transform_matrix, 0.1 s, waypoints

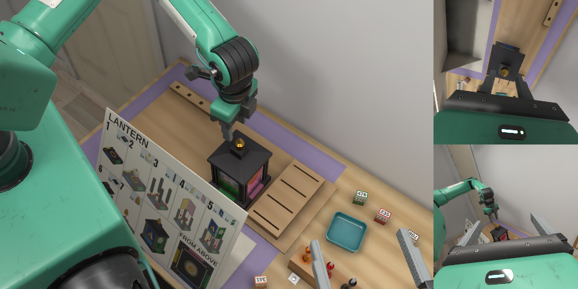R 394 -331 472, 47 88 -7, 88 -47 1, 110. L 457 49 261, 0 1 -100, 93 37 0, 46. Camera 145 -396 1035, 28 47 -84, 82 -57 -5
right matrix: 0.023 0.882 0.470 0.394 0.066 -0.471 0.880 -0.331 0.998 0.011 -0.069 0.472; gripper: 0.110
left matrix: -0.366 0.931 -0.001 0.457 0.930 0.366 0.009 0.049 0.008 0.002 -1.000 0.261; gripper: 0.046

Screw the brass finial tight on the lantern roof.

right matrix: 0.022 0.882 0.471 0.394 0.068 -0.471 0.880 -0.330 0.997 0.012 -0.070 0.472
left matrix: -0.533 0.846 -0.003 0.443 0.846 0.533 0.007 0.109 0.008 0.001 -1.000 0.279; gripper: 0.057
